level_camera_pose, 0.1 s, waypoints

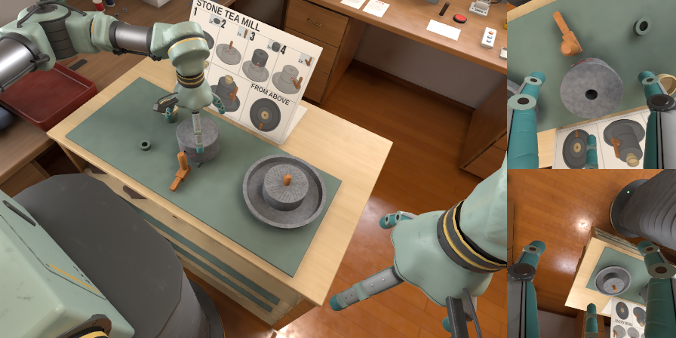R 210 399 92, 0 100 0, -77 0 63, 142, tips 0 -82 147, 71 41 147, -71 41 147. L -109 618 534, 0 100 0, -94 0 33, 142, tips 0 82 147, 71 -41 147, -71 -41 146. Base. Camera 1525, 6 84 54, 100 -7 0
R553600273500600500423500563142t500500500i500500500m500500500 L473655384500600500406500533142t500500500i500500500m500500500 B500500500

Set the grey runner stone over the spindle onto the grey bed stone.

R552600273500600500423500563142 L473657384500600500406500533139t500491500i493504500m508504500 B501499500
